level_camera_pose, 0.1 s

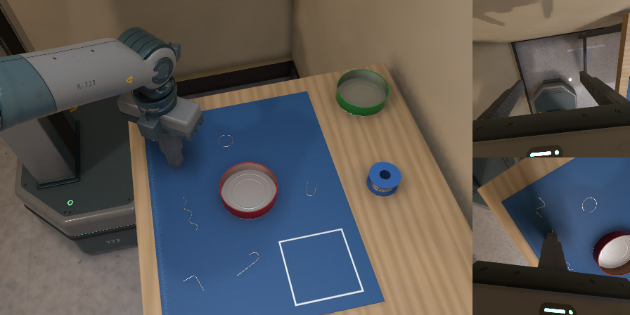R -162 722 484, 0 100 0, 91 1 -41, 0. L 69 524 995, 0 100 0, 19 0 -98, 128. Camera 734, -6 83 56, 100 7 0
R459681371500600500591501459000 L517631499500600500519500402128

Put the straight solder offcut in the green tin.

R459677371
